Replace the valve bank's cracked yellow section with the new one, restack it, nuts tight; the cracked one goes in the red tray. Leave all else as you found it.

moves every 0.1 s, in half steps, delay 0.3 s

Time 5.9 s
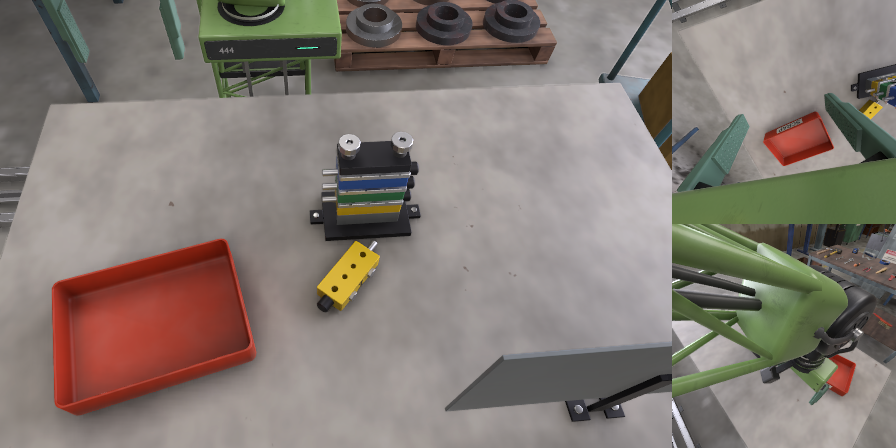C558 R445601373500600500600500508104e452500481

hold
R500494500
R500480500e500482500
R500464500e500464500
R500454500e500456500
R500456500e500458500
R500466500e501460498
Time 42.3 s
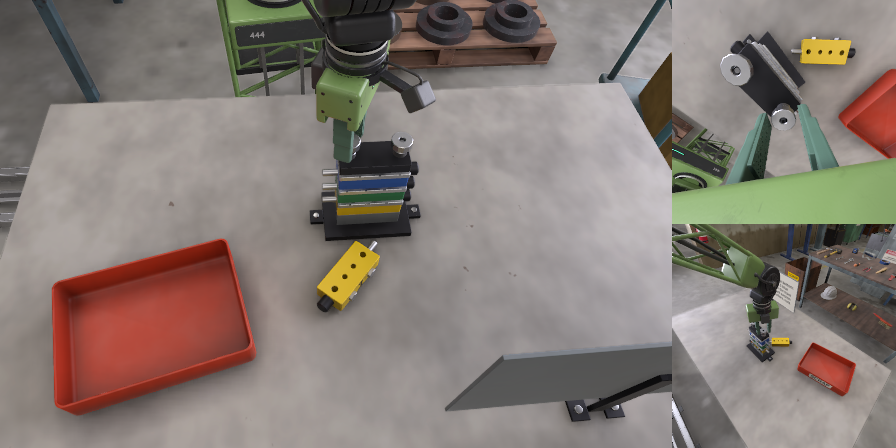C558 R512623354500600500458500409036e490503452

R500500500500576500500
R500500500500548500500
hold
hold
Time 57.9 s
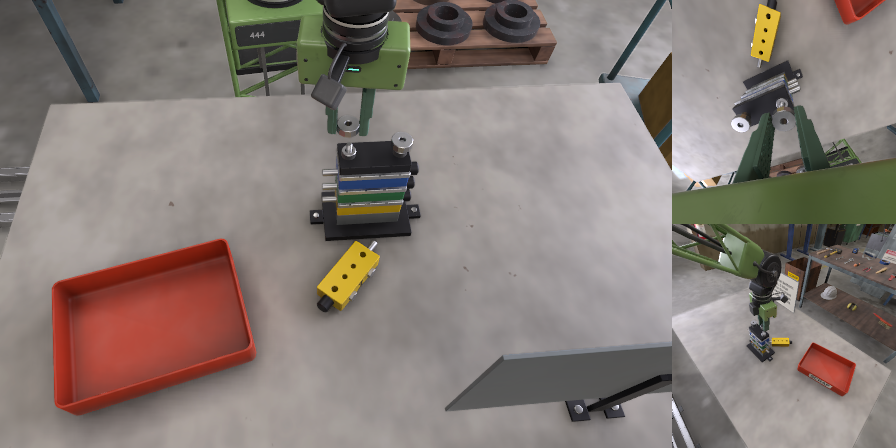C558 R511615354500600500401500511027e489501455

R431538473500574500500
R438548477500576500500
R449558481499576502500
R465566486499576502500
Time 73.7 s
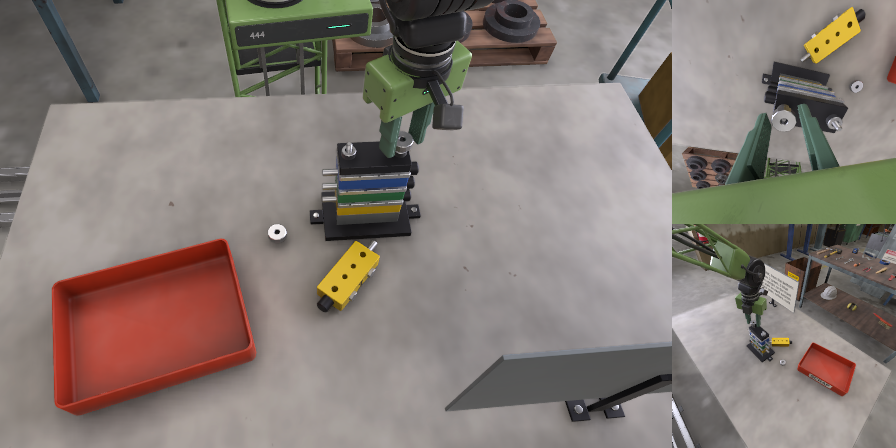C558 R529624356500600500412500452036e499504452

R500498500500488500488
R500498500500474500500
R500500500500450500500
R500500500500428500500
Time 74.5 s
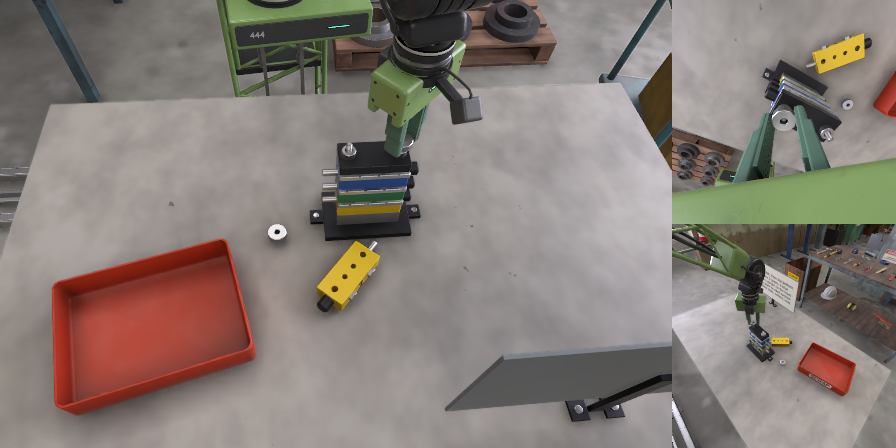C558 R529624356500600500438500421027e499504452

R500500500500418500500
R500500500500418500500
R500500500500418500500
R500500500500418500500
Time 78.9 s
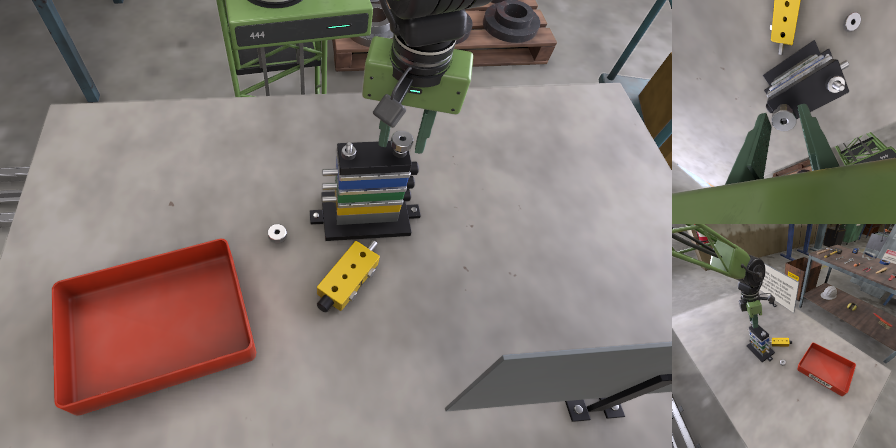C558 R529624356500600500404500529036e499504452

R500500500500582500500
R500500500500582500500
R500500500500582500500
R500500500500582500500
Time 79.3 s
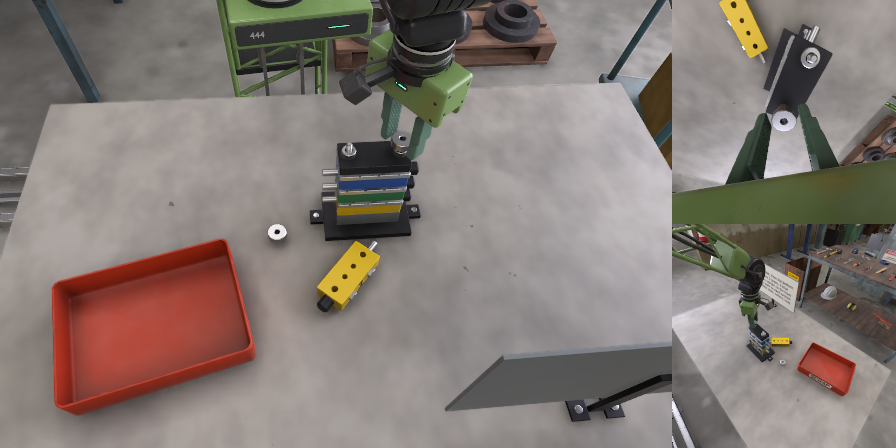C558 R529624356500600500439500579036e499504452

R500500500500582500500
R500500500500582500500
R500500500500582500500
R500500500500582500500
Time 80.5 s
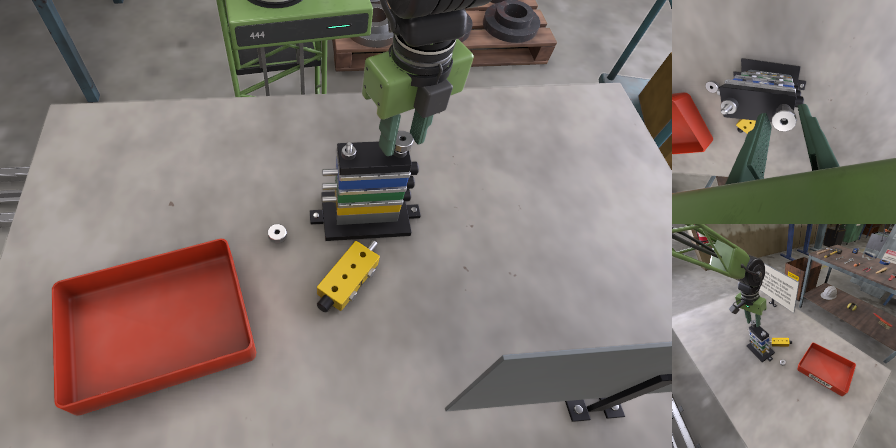C558 R529624356500600500592500538036e499504452

R500500500500582500500
R500500500500582500500
R500500500500582500500
R500500500500582500500
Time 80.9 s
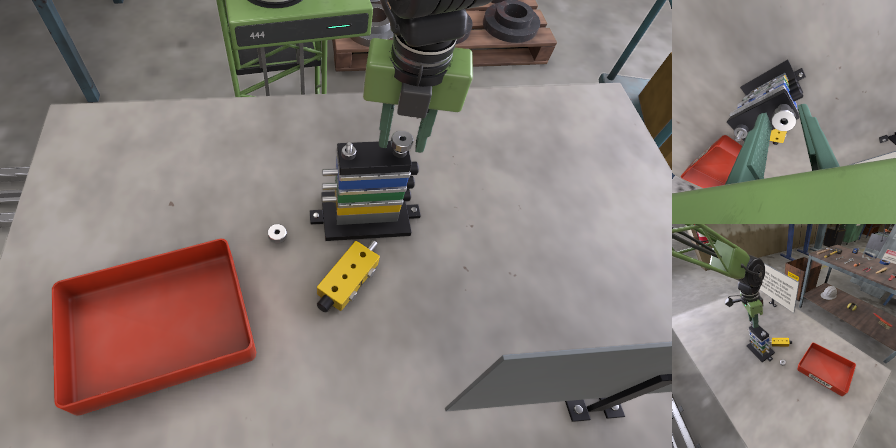C558 R529624356500600500598500478036e499504452

R500500500500582500500
R500500500500582500500
R500500500500582500500
R500500500498582499500
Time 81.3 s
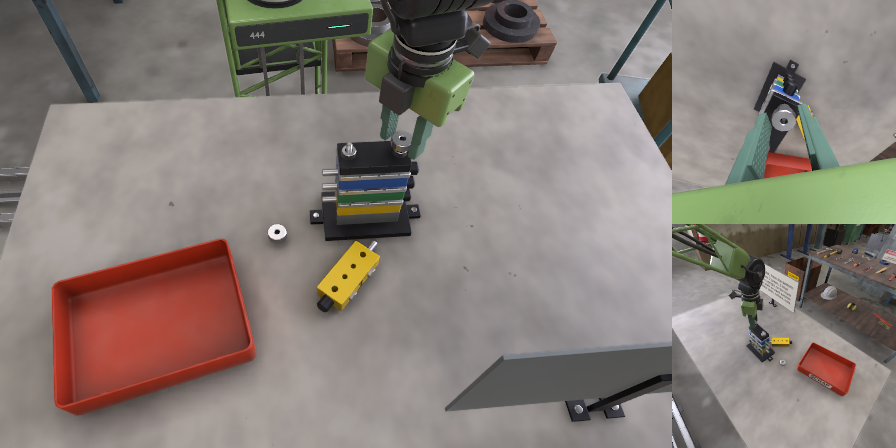C558 R529624356500600500567500426036e499504452

R500500500498582499500
R499500502500582500500
R500500500500582500500
R500500500500582500500
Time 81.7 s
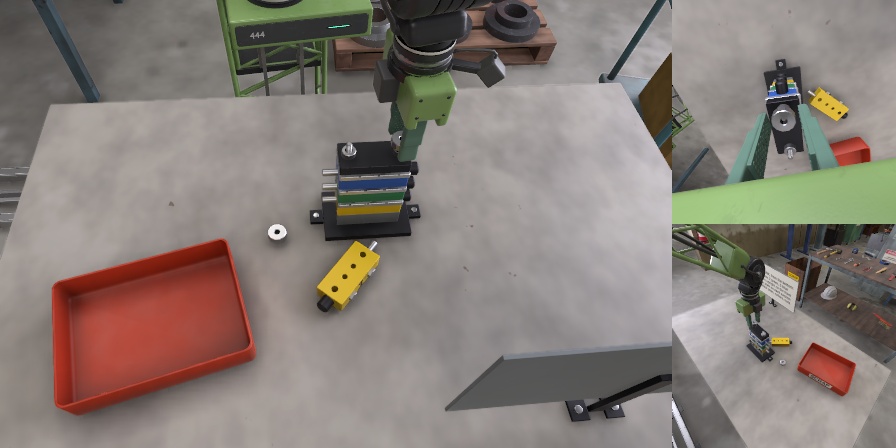C558 R529624356500600500512500401036e499504452

R500498500500582500500
R500500500500582500500
R500500500500582500500
R500500500500576500500
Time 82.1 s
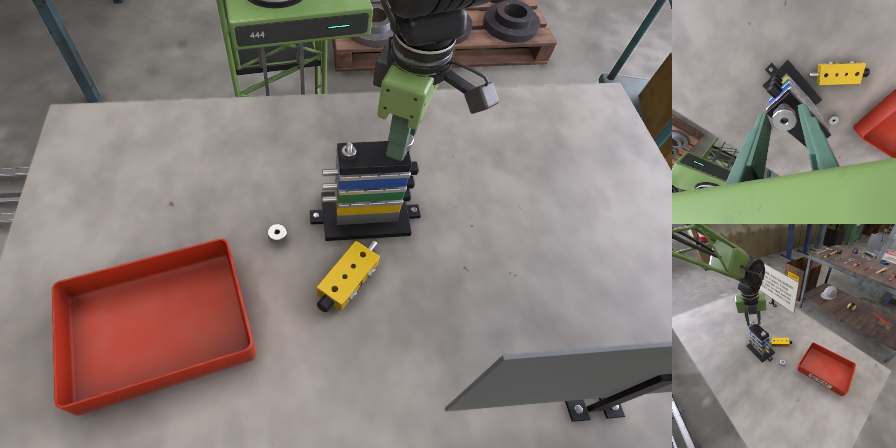C558 R529624356500600500452500412036e499504452

R500500500500548500500
R500500500
hold
hold
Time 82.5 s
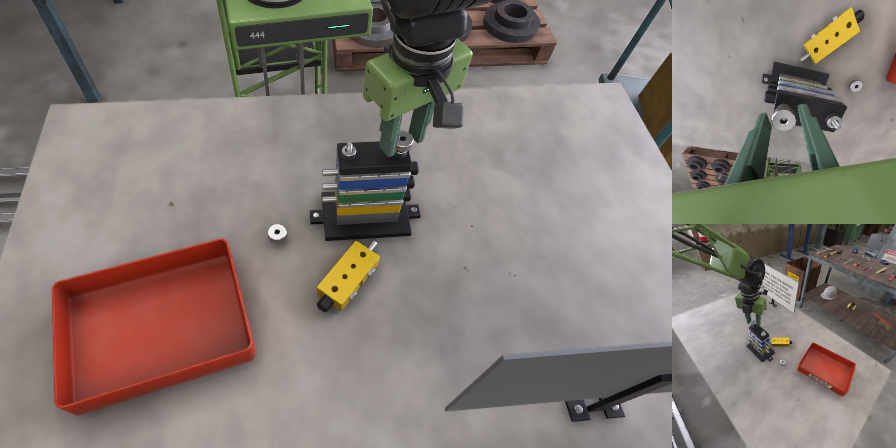C558 R529624356500600500412500452036e499504452

R500500500500488500488
R500500500500474500500
R500500500500450500500
R500500500500428500500
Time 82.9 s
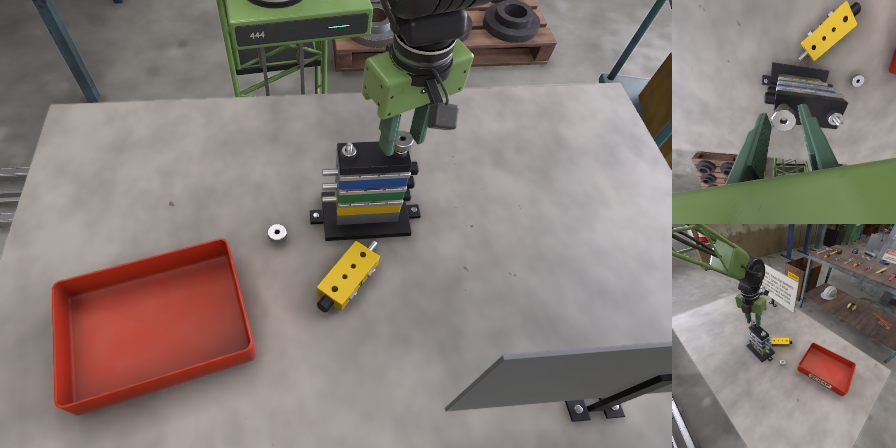C558 R529624356500600500412500453036e499504452

R500500500500420500500
R500500500500418500500
R500500500500418500500
R500500500500418500500
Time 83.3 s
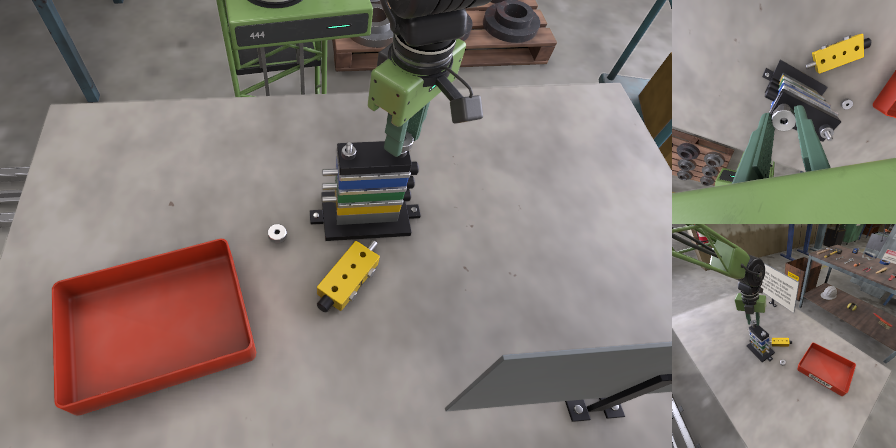C558 R529624356500600500438500421027e499504452

R500500500500418500500
R500500500500418500500
R500500500500418500500
R500500500500418500500
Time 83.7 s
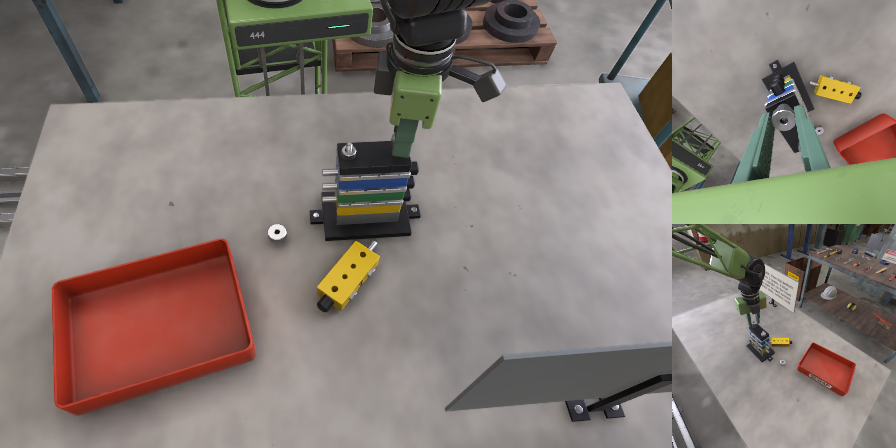C558 R529624356500600500495500400027e499504452

R500500500500418500500
R500500500500418500500
R500500500500418500500
R500500500500418500500
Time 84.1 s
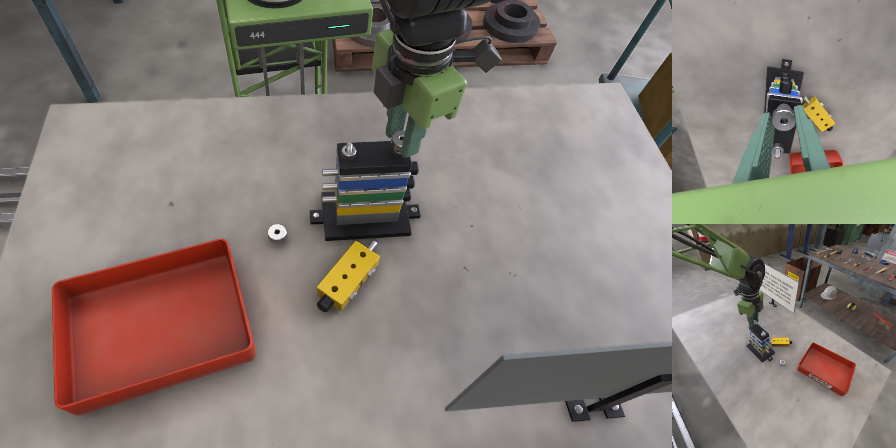C558 R529624356500600500553500415027e499504452

R500500500500418500500
R500500500500418500500
R500500500500418500500
R500500500500418500500
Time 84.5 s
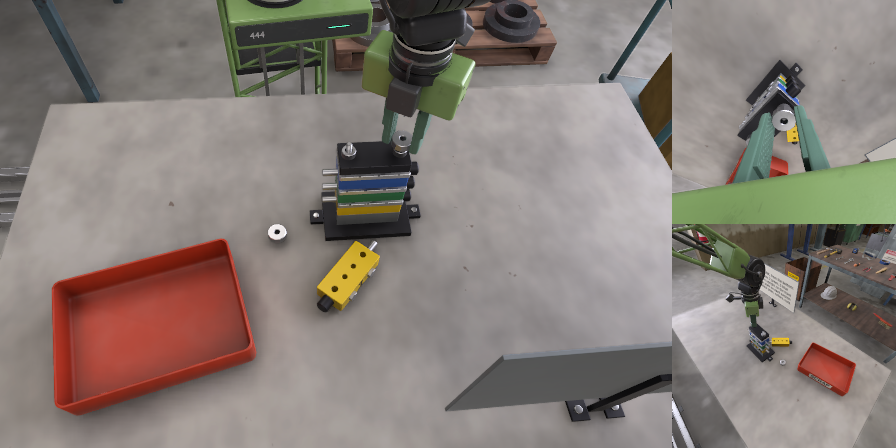C558 R529624356500600500592500461027e499504452

R500500500500418500500
R500500500500418500500
R500500500500418500500
R500500500500418500500
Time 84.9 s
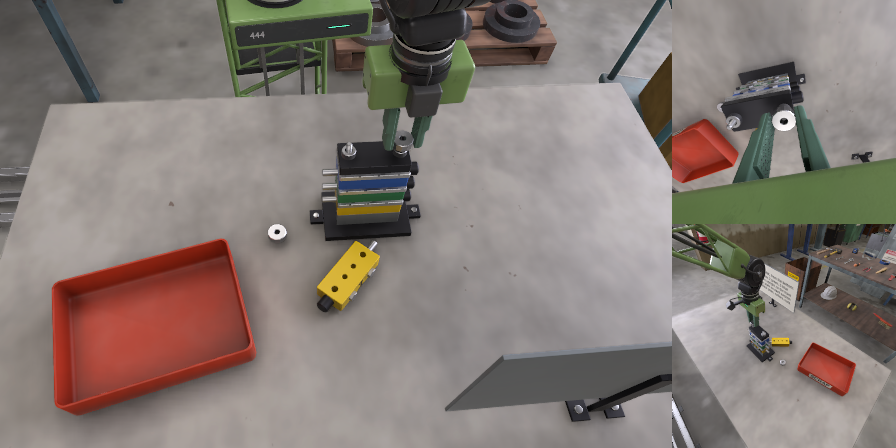C558 R529624356500600500598500522027e499504452

R500500500500418500500
R500500500500418500500
R500500500500418500500
R500500500500418500500
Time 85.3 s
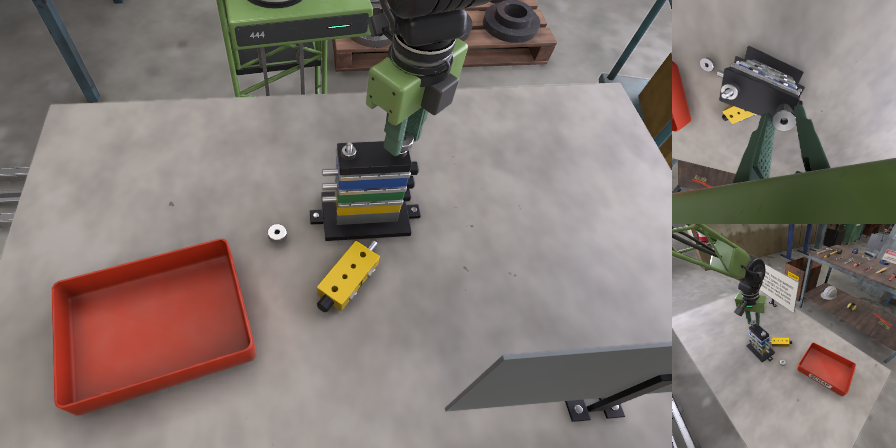C558 R529624356500600500567500574027e499504452

R500500500500418500500
R500500500500418500500
R500500500500418500500
R500500500500418500500
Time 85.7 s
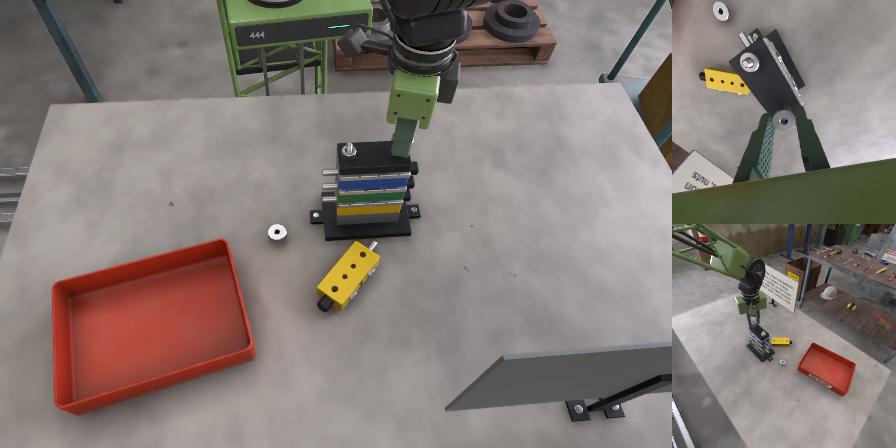C558 R529623356500600500512500599027e499504452

R500500500500418500500
R500500500500418500500
R500500500500418500500
R500500500500416500500
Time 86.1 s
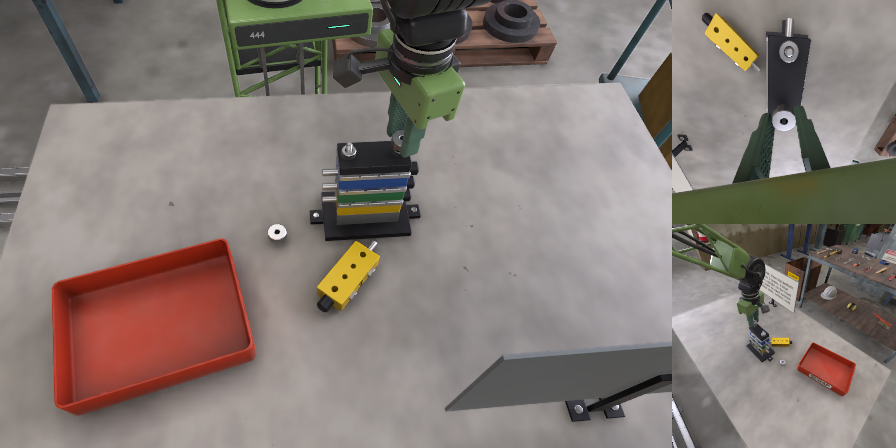C558 R529623356500600500453500588027e499504452

R500500500500416500500
R500500500500418500500
R500500500500418500500
R500500500500424500500
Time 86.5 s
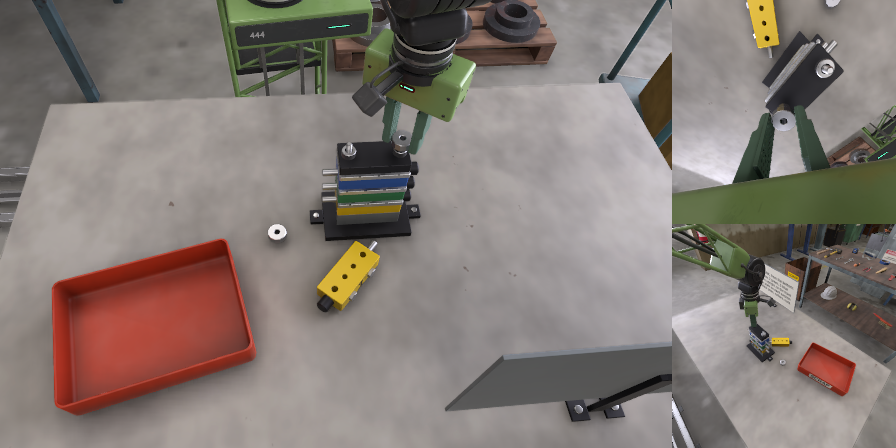C558 R529623356500600500410500544027e499504452

R500500500500452500500
hold
hold
hold
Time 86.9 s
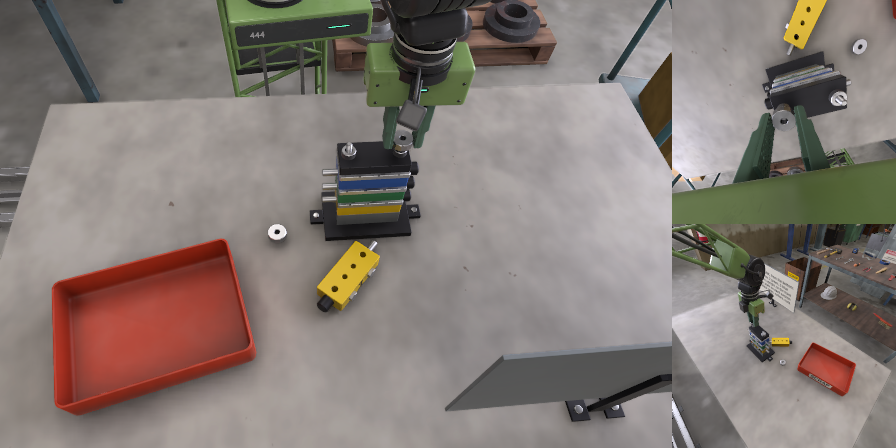C558 R529623356500600500401500489027e499504452

R500500500500512500510
R500500500500526500509
R500500500500550500500
R500500500500572500500
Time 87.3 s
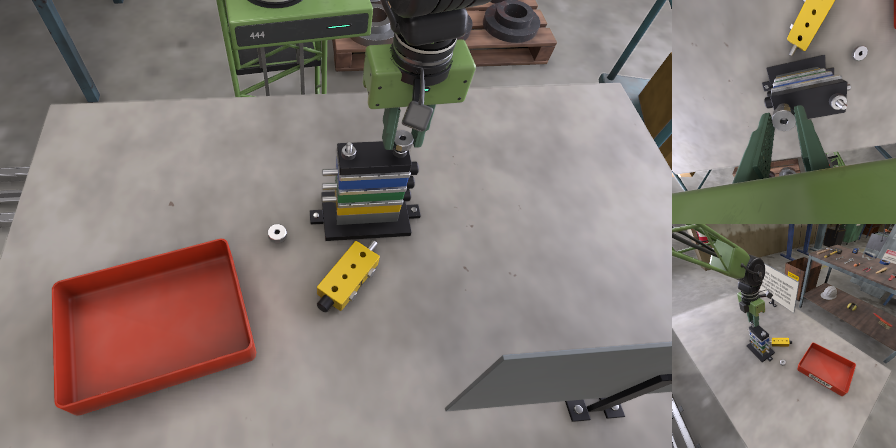C558 R529623356500600500401500487027e499504452

R500500500500580500500
R500500500500582500500
R500500500500582500500
R500500500500582500500
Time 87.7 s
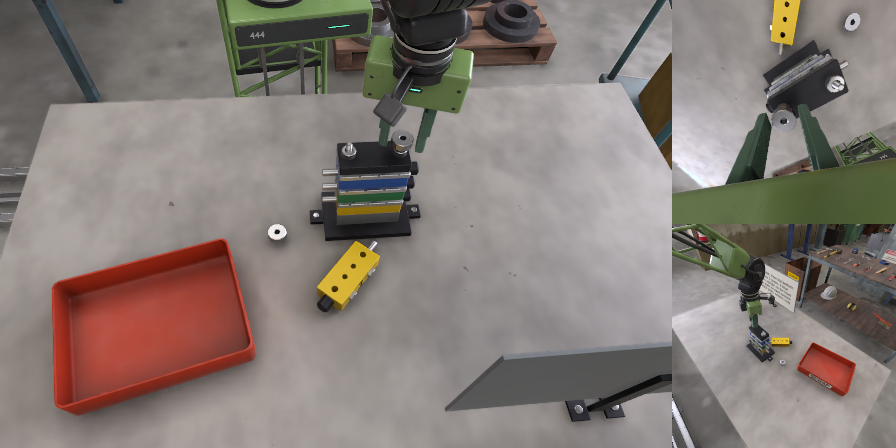C558 R529623356500600500404500529036e499504452

R500500500500582500500
R500500500500582500500
R500500500500582500500
R500500500500582500500
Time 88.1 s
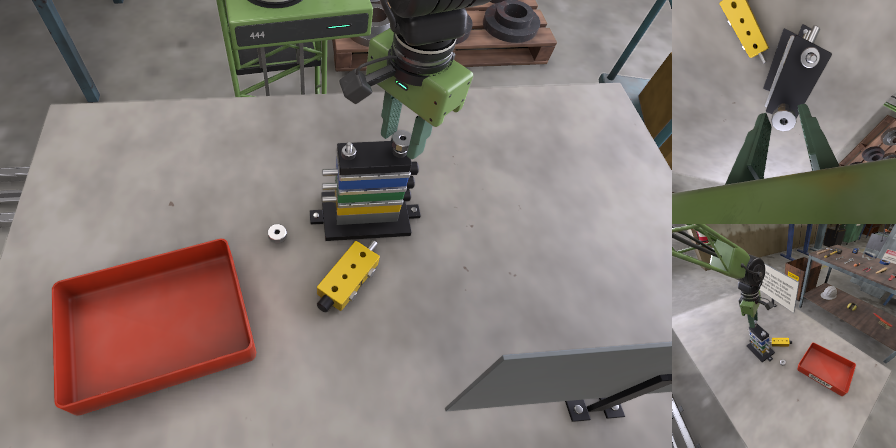C558 R529623356500600500438500579036e499504452

R500500500500582500500
R500500500500582500500
R500500500500582500500
R500500500500582500500
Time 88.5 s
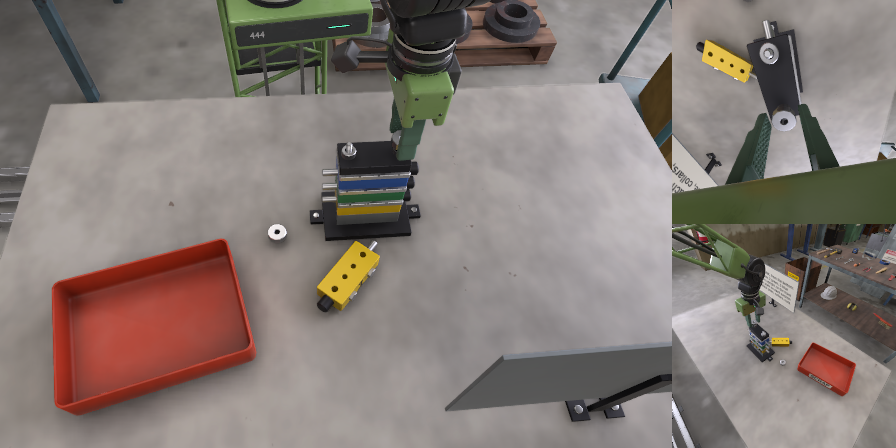C558 R529623356500600500495500600036e499504452

R500500500500582500500
R500500500500582500500
R500500500500582500500
R500500500500582500500
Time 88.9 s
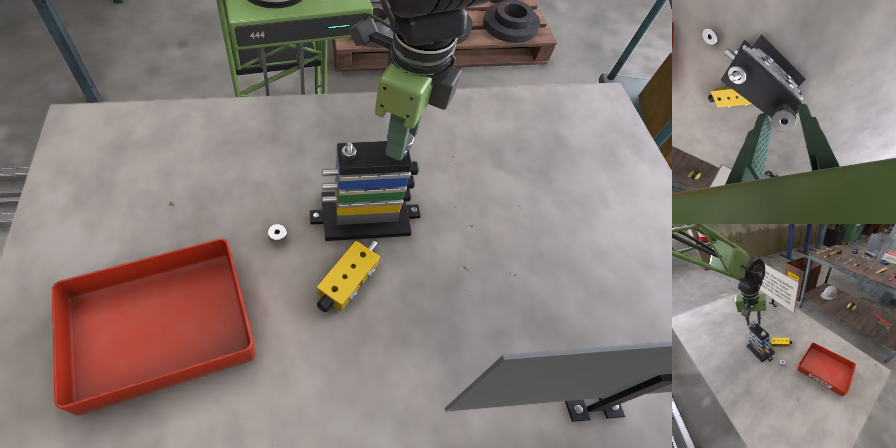C558 R529623356500600500554500584036e499504452

R500500500500582500500
R500500500500582500500
R500500500500582500500
R500500500500582500500
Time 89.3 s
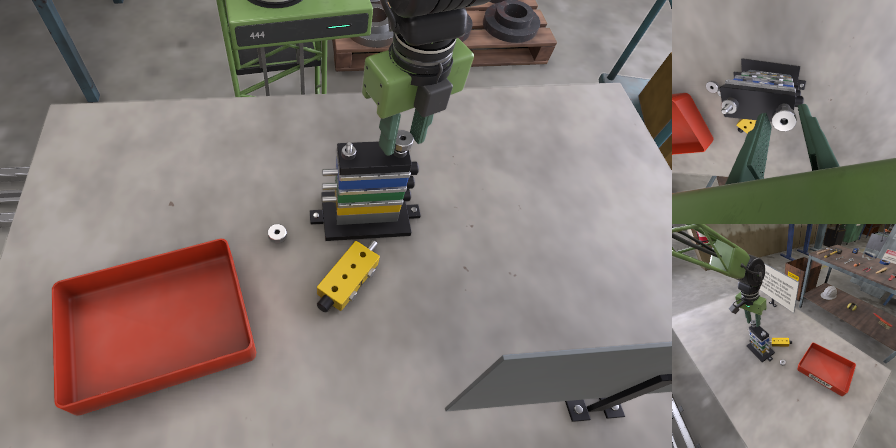C558 R529623356500600500593500538036e499504452

R500500500500580500500
R500500500500580500500
R500500500500582500500
R500500500500582500500
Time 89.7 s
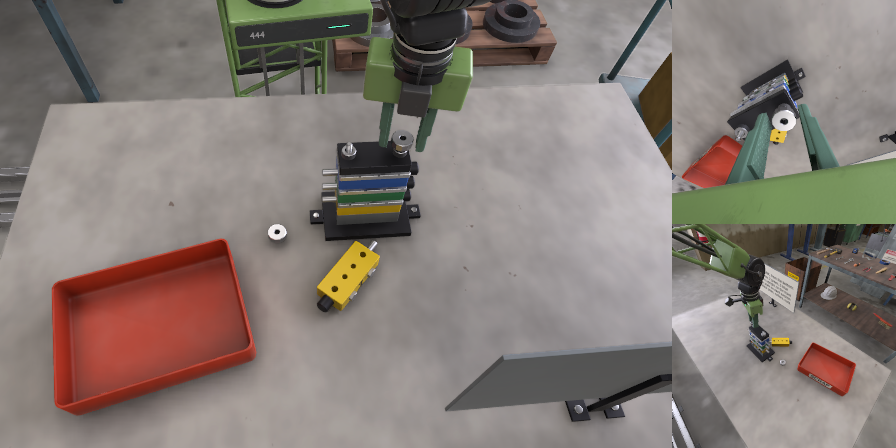C558 R529623356500600500597500477036e499504452

R500500500500582500500
R500500500500582500500
R500500500500582500500
R500500500500582500500
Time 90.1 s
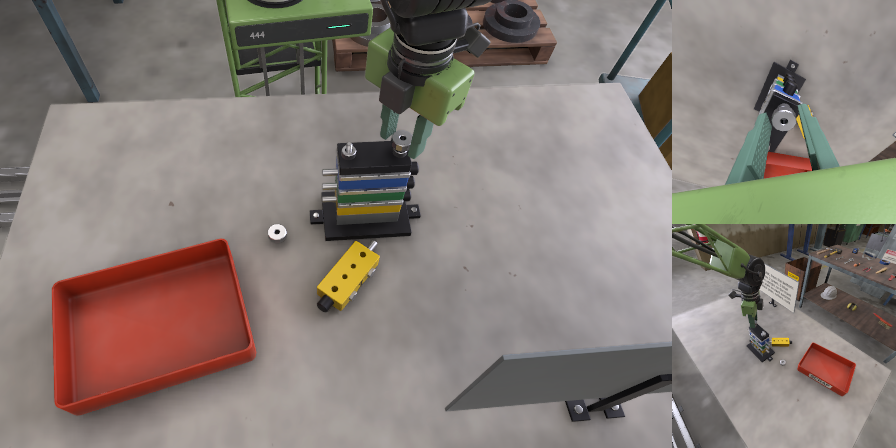C558 R529623356500600500567500426036e499504452

R500500500500582500500
R500500500500582500500
R500500500500582500500
R500500500500582500500
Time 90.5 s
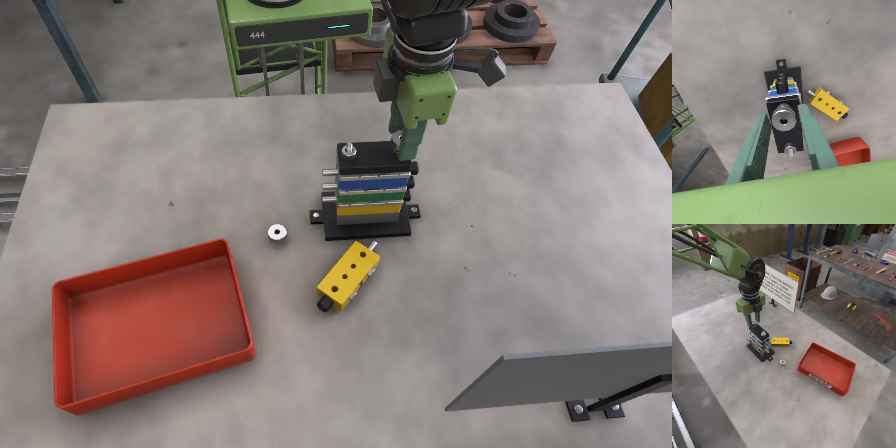C558 R529623356500600500512500401036e499504452

R500500500500582500500
R500500500500582500500
R500500500500582500500
R500500500500576500500
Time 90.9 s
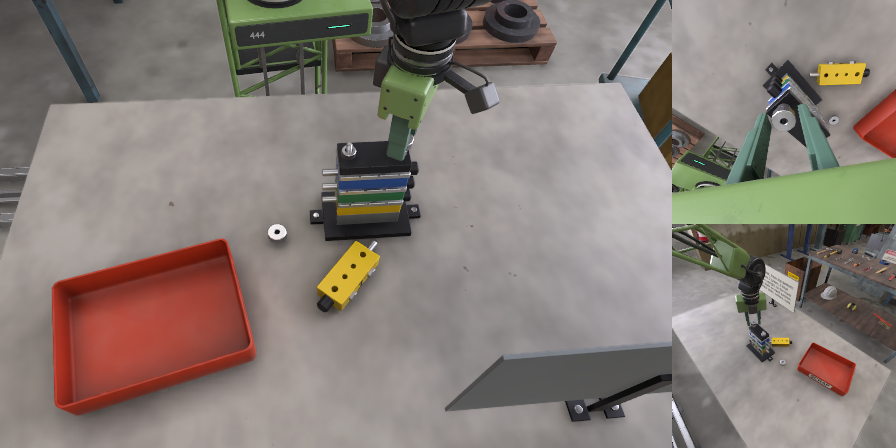C558 R529623356500600500452500412036e499504452

R500500500500548500500
hold
hold
hold
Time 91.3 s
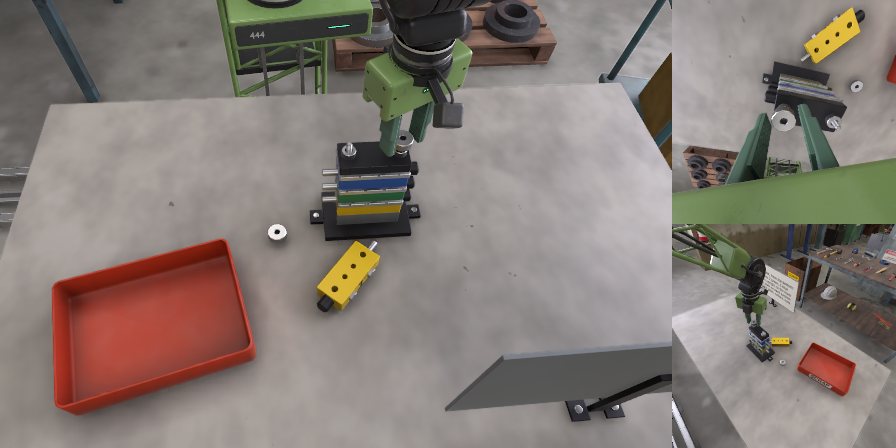C558 R529623356500600500412500452036e499504452

R500500500500488500488
R500500500500474500500
R500500500500450500500
R500500500500428500500
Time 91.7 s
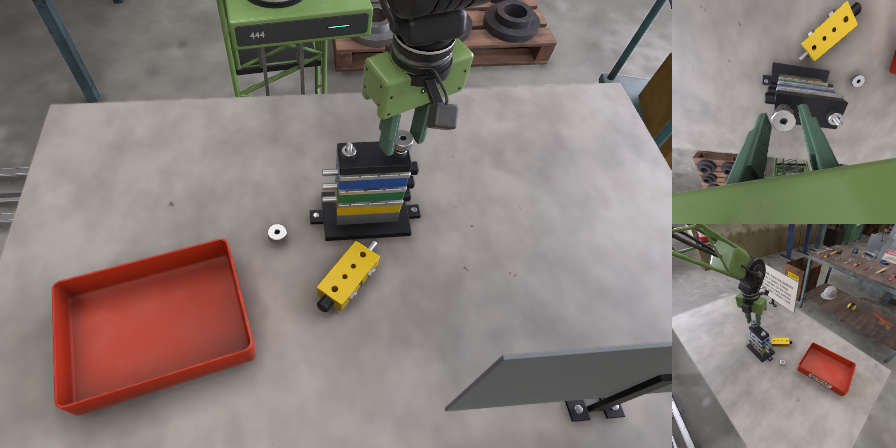C558 R529623356500600500412500453036e499504452

R500500500500420500500
R500500500498418499500
R500500500498418499500
R500500500500418500500
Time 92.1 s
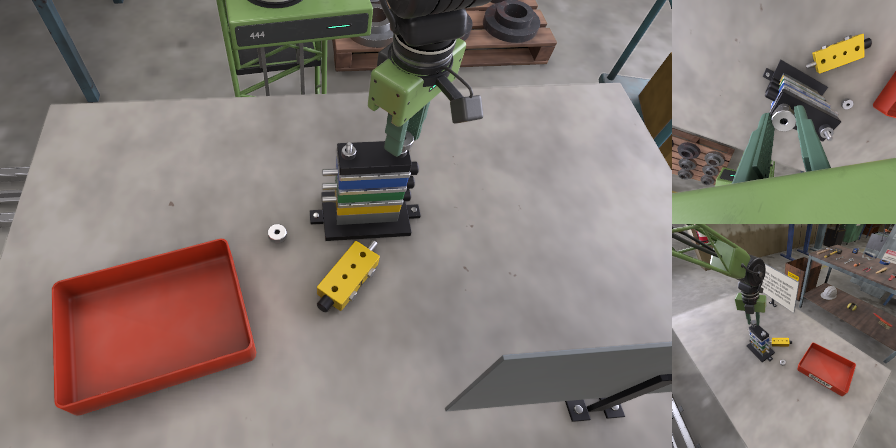C558 R529623356500600500438500421028e499504452

R500500500500418500500
R500500500500418500500
R500500500500418500500
R500500500500418500500
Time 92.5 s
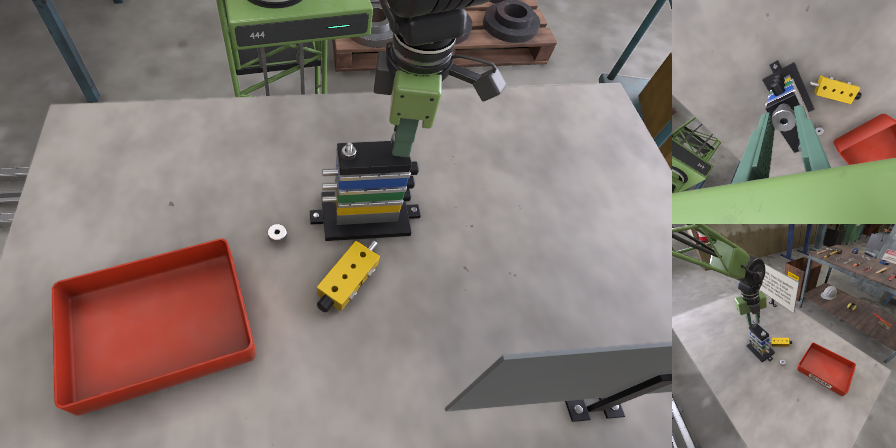C558 R529623356500600500495500400028e499504452

R500500500500418500500
R500500500500418500500
R500500500500418500500
R500500500500418500500
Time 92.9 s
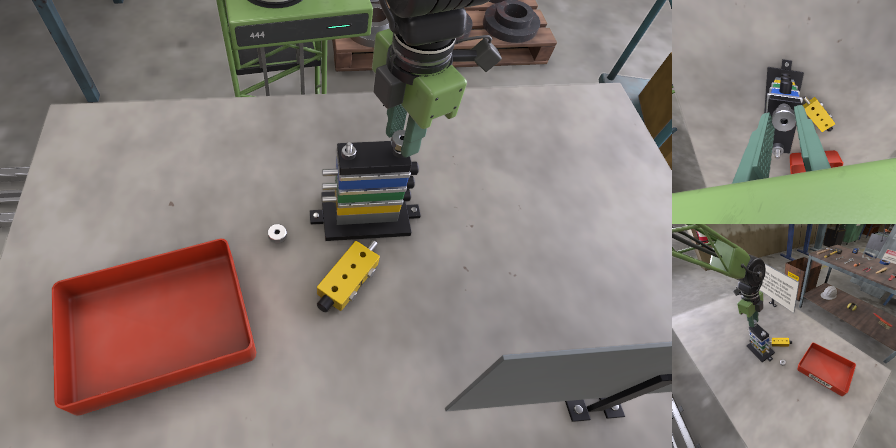C558 R529623356500600500553500415027e499504452

R500500500500418500500
R500500500500418500500
R500500500498418499500
R500500500498418499500
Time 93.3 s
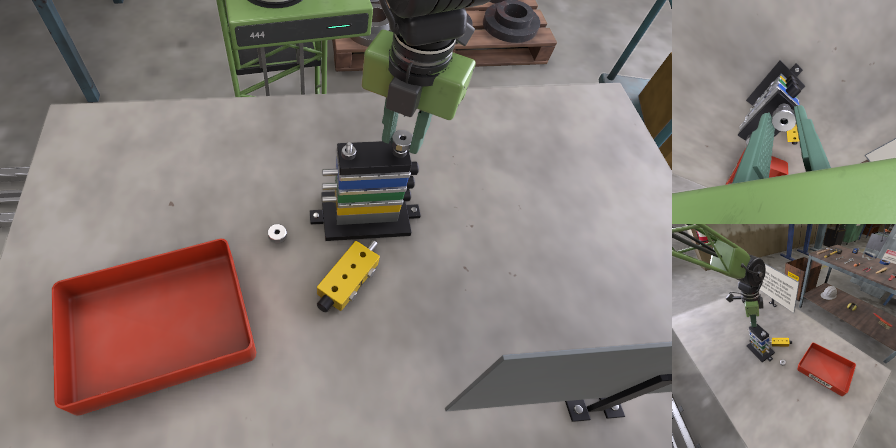C558 R529623356500600500592500461027e499504452

R500500500500418500500
R500500500500418500500
R500500500500418500500
R500500500499418502500
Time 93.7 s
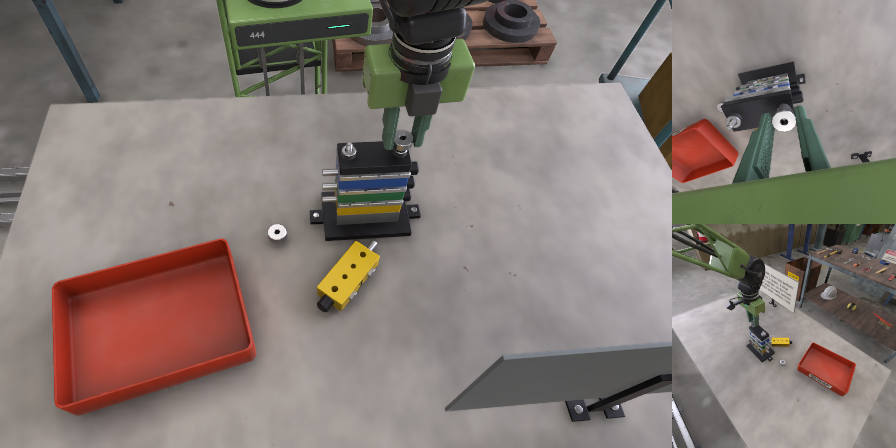C558 R529623356500600500598500522027e499504452

R500500500500418500500
R500500500500418500500
R500500500500418500500
R500500500500418500500
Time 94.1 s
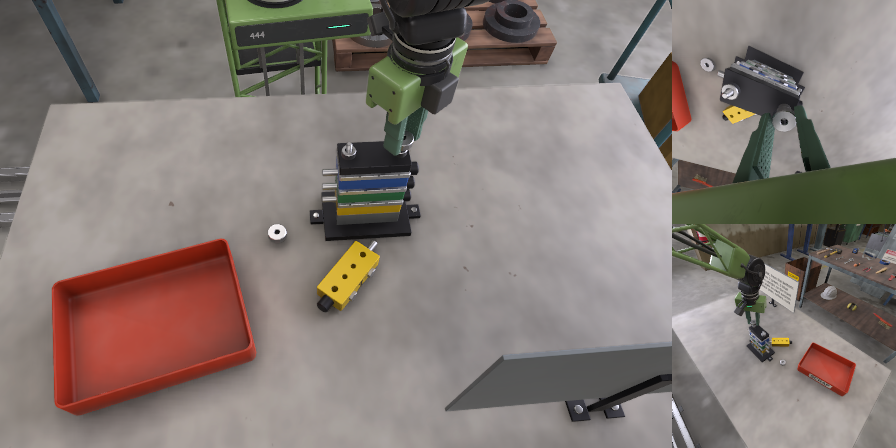C558 R529623356500600500567500574027e499504452

R500500500500418500500
R500500500500418500500
R500500500500418500500
R500500500500418500500
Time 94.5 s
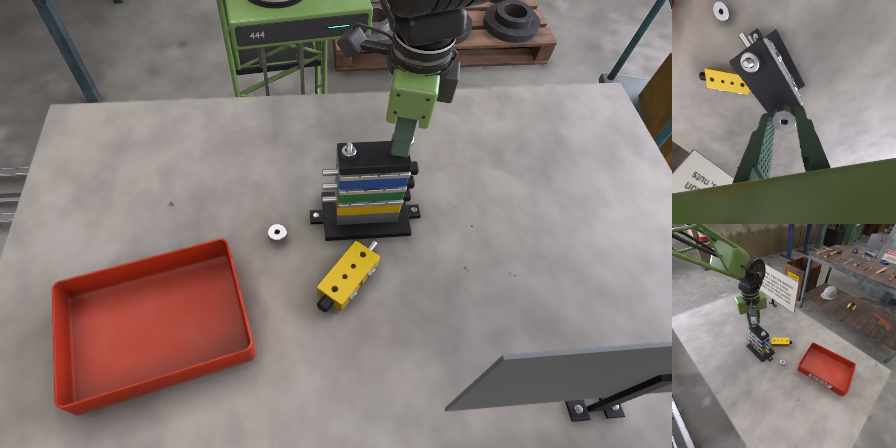C558 R529623356500600500512500599027e499504452

R500500500500418500500
R500500500500418500500
R500500500498418499500
R500500500498418499500
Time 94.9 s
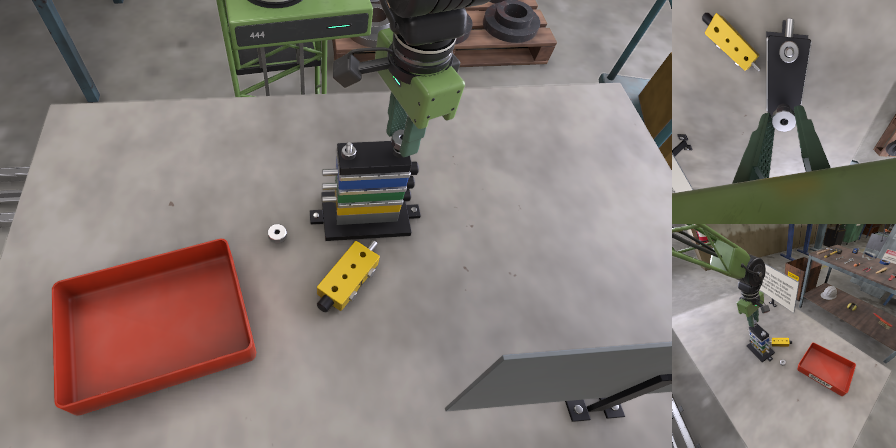C558 R529623356500600500453500588027e499504452

R500500500500418500500
R500500500500418500500
R500500500500418500500
R500500500500424500500
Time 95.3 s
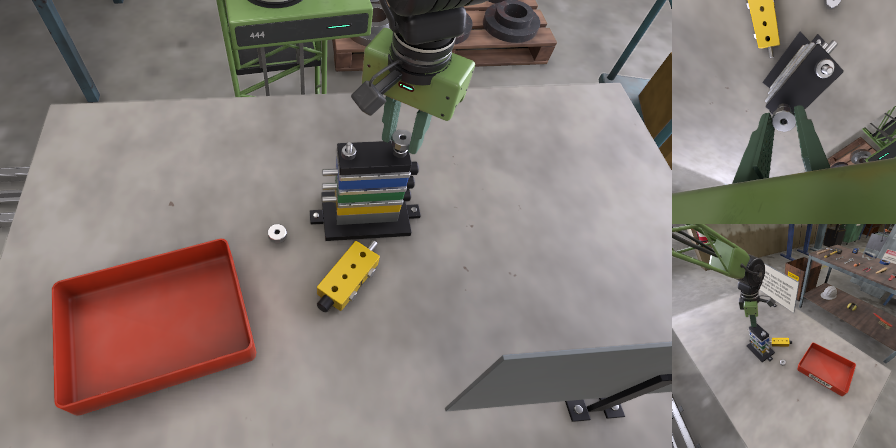C558 R529623356500600500410500545027e499504452

R500500500500452500500
hold
R500500500500498500500
hold
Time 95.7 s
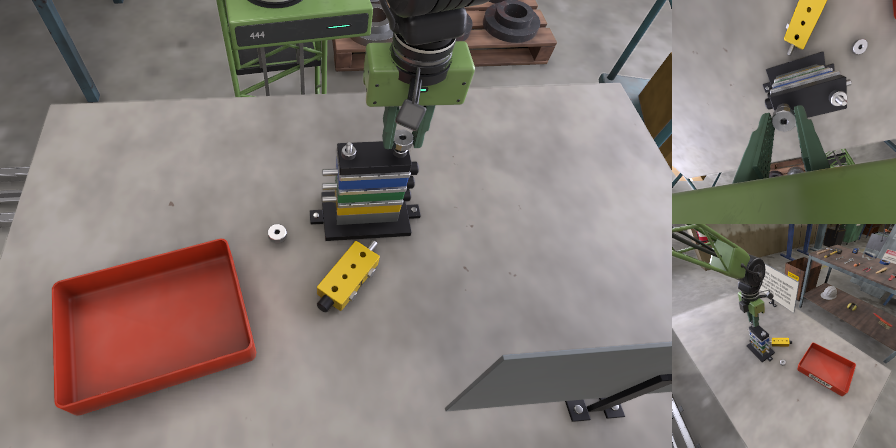C558 R529623356500600500401500489027e499504452

R500500500500502500510
R500500500500512500509
R500500500500526500500
R500500500500550500500
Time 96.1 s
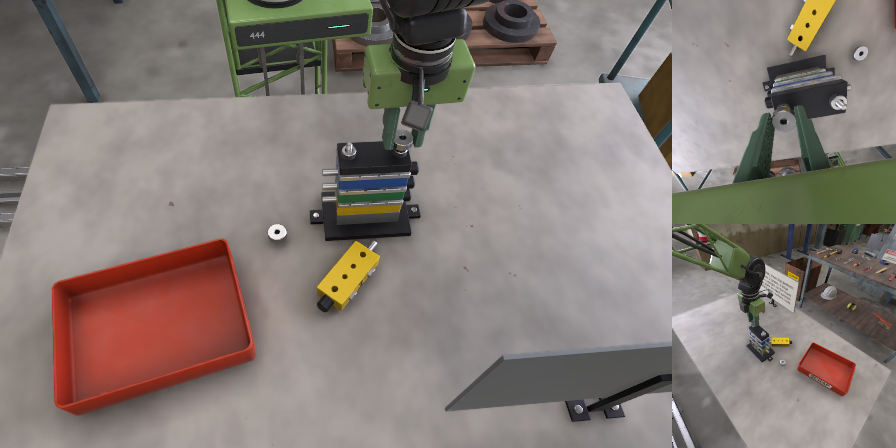C558 R529623356500600500401500487027e499504452

R500500500500570500500
R500500500500580500500
R500500500500582500500
R500500500500582500500
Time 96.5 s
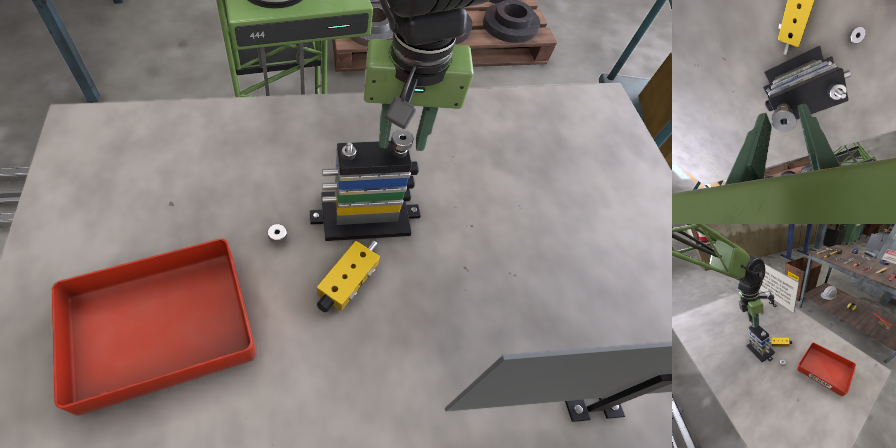C558 R529623356500600500401500514036e499504452

R500500500500582500500
R500500500500582500500
R500500500500582500500
R500500500500582500500
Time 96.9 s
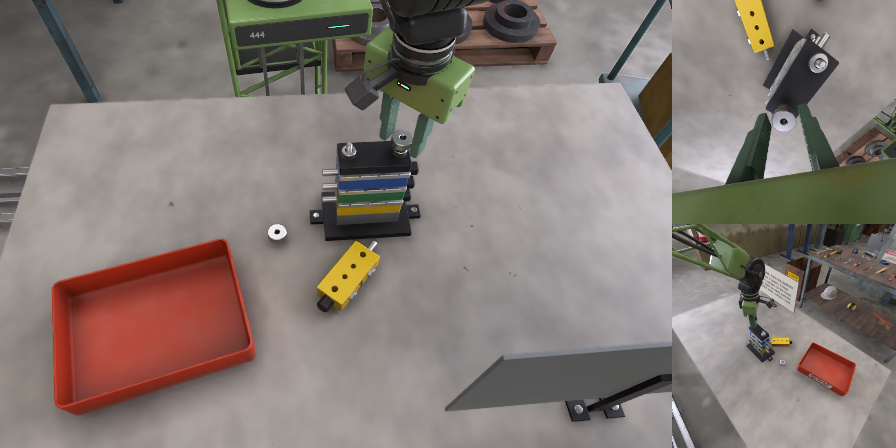C558 R529623356500600500427500568036e499504452

R500500500500582500500
R500500500500582500500
R500500500500582500500
R500500500500582500500
